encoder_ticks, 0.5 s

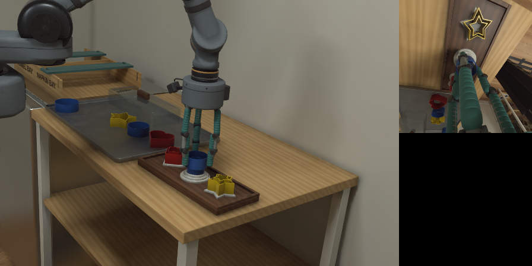R joints 25 -2 44 112 -7 29 -1, 524 -200 919, -1 1 -100, -49 -87 0, 54. Torso joints 853. Camera -185 -1093 1397, 59 74 -34, 80 -60 8
2333,2021,2548,3321,1971,2376,2036,54,853

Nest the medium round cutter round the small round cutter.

2332,2024,2590,3317,1986,2330,2044,48,853
